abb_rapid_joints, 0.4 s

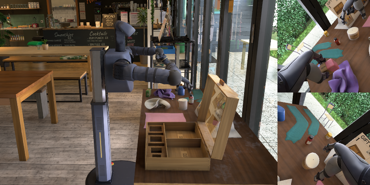R joints 85 21 -90 111 50 -80 77, 498 33 139, -1 0 -100, 96 29 0, 90, tips 15 -6 125, 24 99 125, 6 100 125, -10 41 66, -21 39 60. L joints 61 93 -59 126 84 -54 13, 437 345 181, 1 0 -100, -92 39 -1, 23, tips 16 -27 124, 24 -64 125, 6 -65 125, -10 -43 56, -22 -42 51. Torso joints 682. Base. Camera 193 -1910 743, -1 95 -30, 100 1 -2
T_ROB_R: MoveAbsJ [85.5,20.6,-90.2,111.0,49.7,-80.0,77.1], vmax, fine, tool0;
T_ROB_R: g_MoveTo 90.3;
T_ROB_R: Set_thumb [14.9,-6.1,124.7];
T_ROB_R: Set_index [23.6,98.9,125.4];
T_ROB_R: Set_middle [6.2,99.6,125.1];
T_ROB_R: Set_ring [-10.4,40.7,65.5];
T_ROB_R: Set_little [-21.2,39.3,59.6];
T_ROB_L: MoveAbsJ [61.4,92.6,-59.3,126.0,84.2,-54.4,13.2], vmax, fine, tool0;
T_ROB_L: g_MoveTo 22.7;
T_ROB_L: Set_thumb [15.7,-26.8,124.2];
T_ROB_L: Set_index [24.2,-64.4,125.2];
T_ROB_L: Set_middle [6.3,-64.6,124.9];
T_ROB_L: Set_ring [-10.0,-42.7,55.8];
T_ROB_L: Set_little [-21.9,-41.9,50.8];
Set_torso [681.6];
Set_base [0.0,0.0,0.0];

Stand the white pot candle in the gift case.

T_ROB_R: MoveAbsJ [82.0,16.0,-93.8,106.5,44.3,-79.0,81.6], vmax, fine, tool0;
T_ROB_R: g_MoveTo 89.9;
T_ROB_R: Set_thumb [15.0,-6.0,124.7];
T_ROB_R: Set_middle [6.1,99.6,125.0];
T_ROB_R: Set_ring [-10.0,40.8,65.1];
T_ROB_R: Set_little [-21.5,39.4,59.3];
T_ROB_L: MoveAbsJ [61.3,92.7,-59.3,126.1,84.1,-54.3,13.3], vmax, fine, tool0;
T_ROB_L: g_MoveTo 8.1;
T_ROB_L: Set_thumb [18.1,-48.0,118.0];
T_ROB_L: Set_index [22.7,-54.4,122.2];
T_ROB_L: Set_middle [5.4,-55.4,121.4];
T_ROB_L: Set_ring [-10.5,-42.2,56.4];
T_ROB_L: Set_little [-21.4,-41.5,51.0];
Set_torso [682.8];
